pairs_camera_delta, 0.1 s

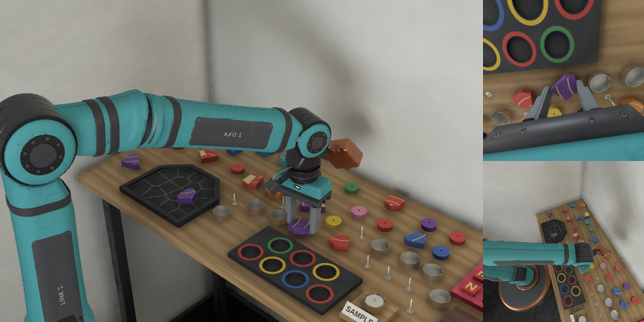R 132 132 1575, 3 84 54, -79 -31 53, 48. Camera 992, -3 -84 -54

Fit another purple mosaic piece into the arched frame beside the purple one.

position x=-14 y=-35 z=-16 rotation rx=+0.0 ry=-0.1 rz=-0.1 grip=-11
